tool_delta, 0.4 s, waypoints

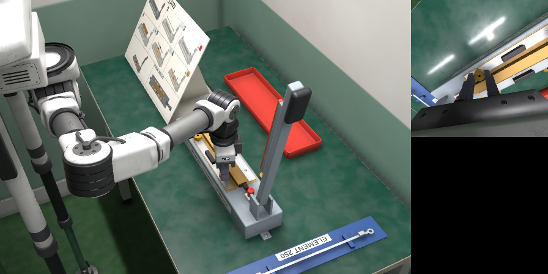R 17 965 888, 0 100 0, -8 0 100, 24. Base. Camera 1055, -2 69 73, 100 3 0

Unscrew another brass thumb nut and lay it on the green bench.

R501500500500500398494
